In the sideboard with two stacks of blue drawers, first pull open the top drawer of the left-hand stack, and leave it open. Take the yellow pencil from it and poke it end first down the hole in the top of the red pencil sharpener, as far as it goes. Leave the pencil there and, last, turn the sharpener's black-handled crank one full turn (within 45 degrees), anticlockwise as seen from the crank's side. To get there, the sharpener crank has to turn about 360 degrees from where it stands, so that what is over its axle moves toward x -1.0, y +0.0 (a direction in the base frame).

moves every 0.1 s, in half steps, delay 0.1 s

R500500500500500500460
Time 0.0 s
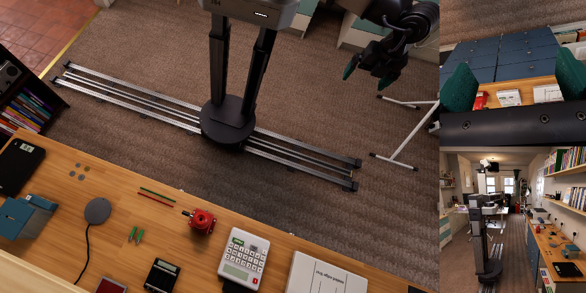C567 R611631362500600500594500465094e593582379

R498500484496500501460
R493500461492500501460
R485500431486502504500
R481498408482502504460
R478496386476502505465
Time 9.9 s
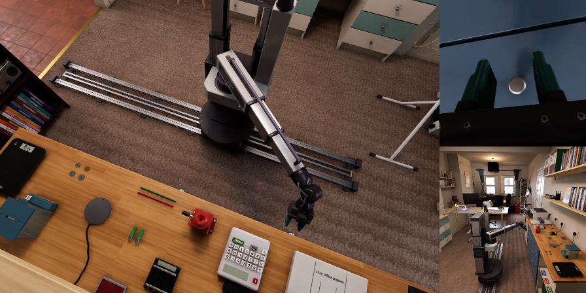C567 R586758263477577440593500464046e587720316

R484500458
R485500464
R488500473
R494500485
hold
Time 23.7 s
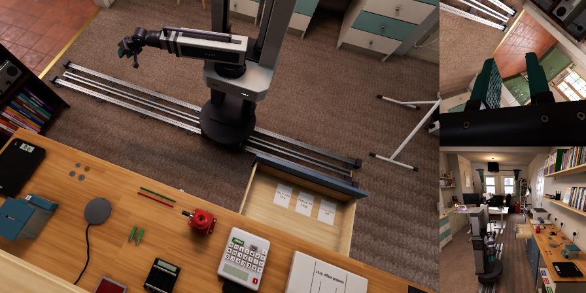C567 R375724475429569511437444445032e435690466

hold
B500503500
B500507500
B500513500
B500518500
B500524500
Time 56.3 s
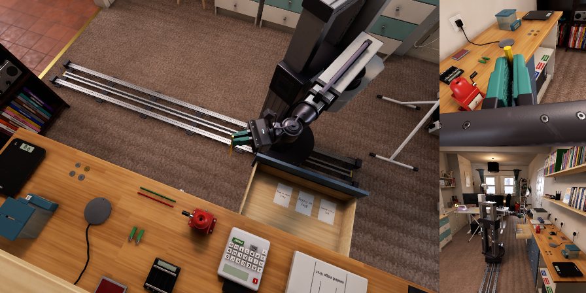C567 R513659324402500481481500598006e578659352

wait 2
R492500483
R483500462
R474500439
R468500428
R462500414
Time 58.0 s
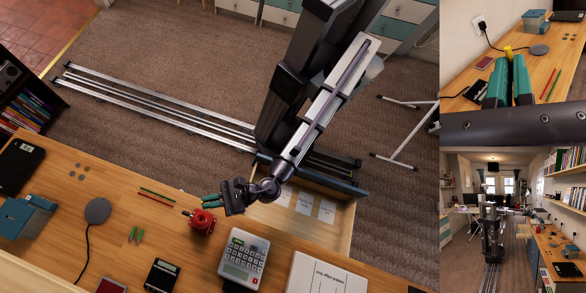C567 R490659272402500480480500598006e553659302

R488500471
R494500485
hold
hold
hold
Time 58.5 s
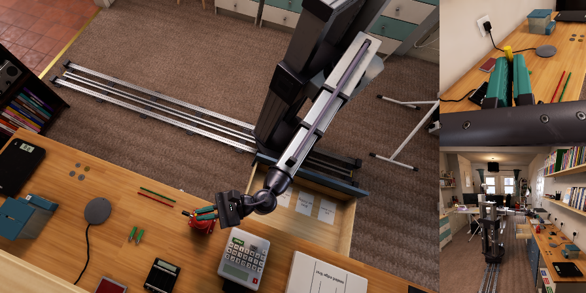C567 R487659266402500480480500598006e550659295

R500504500
R500514500e500514500
R500524500e500526500
R500526500e500526500
R500516500e500516500
hold
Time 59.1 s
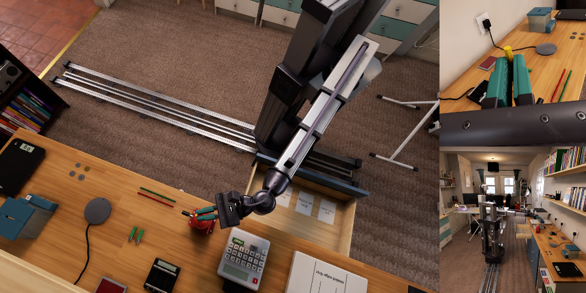C567 R487663266402500480480500598006e550663296

hold
R500500502
R503500504
hold
hold
hold
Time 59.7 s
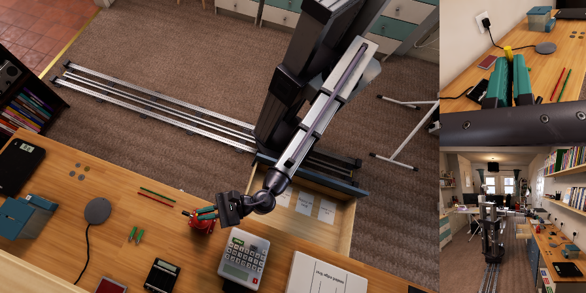C567 R488663266402500480480500598006e550663296

R500502500
R500510500e500512500
R500526500e500528500
R500544500e500540500
R500552500e500548500
R500546500e500548500
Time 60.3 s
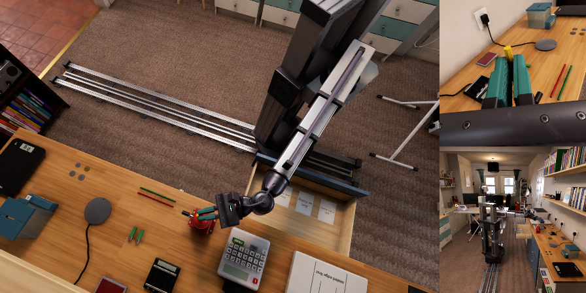C567 R488669266402500480480500598006e550668296

R500532500e500534500
hold
R500504500
hold
hold
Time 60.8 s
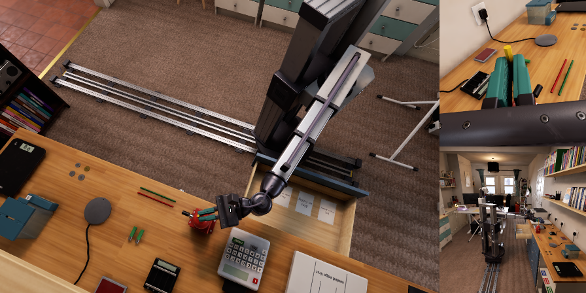C567 R488674266402500480480500598006e550674296

R500502500500500500534
hold
hold
hold
hold
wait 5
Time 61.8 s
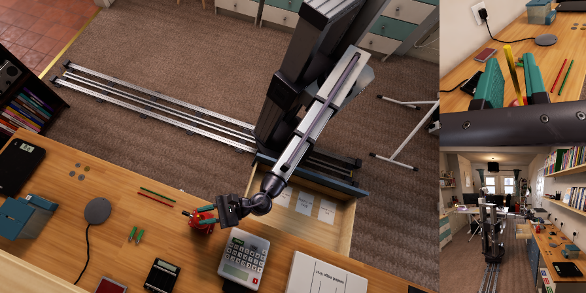C567 R488674266402500480480500598030e550674296

hold
hold
hold
R515508506499500496500
R533512518497502492500
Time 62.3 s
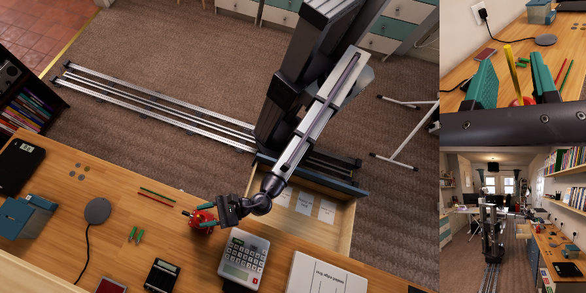C567 R488675266402500480480500598040e550674296

R542538539493506477500
R535566562488512459500
R513588583486512445500
R491598600483510438500
R474596604479506436500
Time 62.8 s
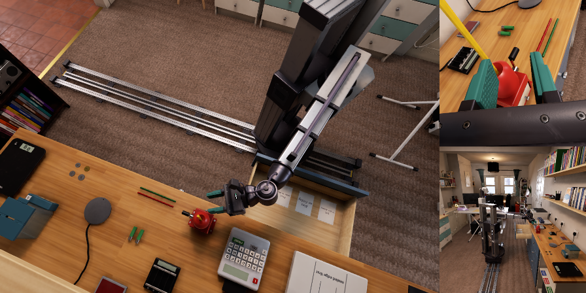C567 R495688280405528485489513598040e556674305

R466592606479506436500
R455584581477502437500
R437572545471496437500
R425558512468492442500
R423546500468492444500
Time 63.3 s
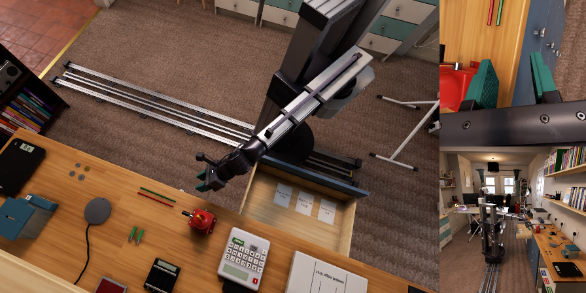C567 R483708299431568475503536593040e539674326

R432530475462488447500
R440508442451484450500
R452488416445480453500
R459470409443480455500
R478460410448482461500
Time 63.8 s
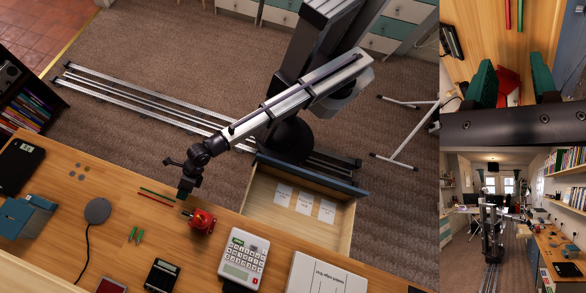C567 R468711288469574441513565575040e507675330

R495460416457486469500
R515468431471492482500
R530482452485496492500
R529492474
R517498490
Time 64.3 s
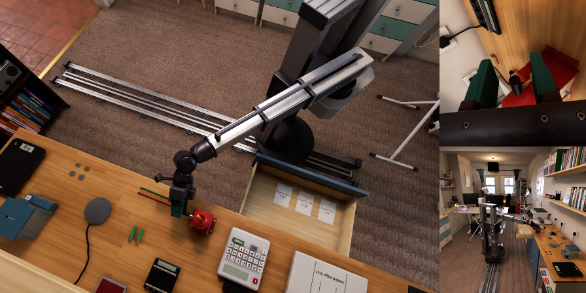C567 R468704272486560422521579557040e496675324

hold
hold
R504502497502500498500
R506502497502500498470
R506502497502500498500
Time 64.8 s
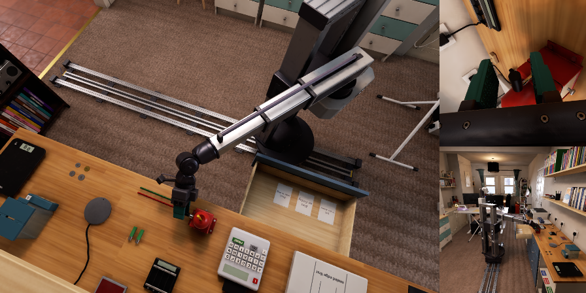C567 R470704270487560421522579557040e497675323

hold
hold
hold
hold
hold
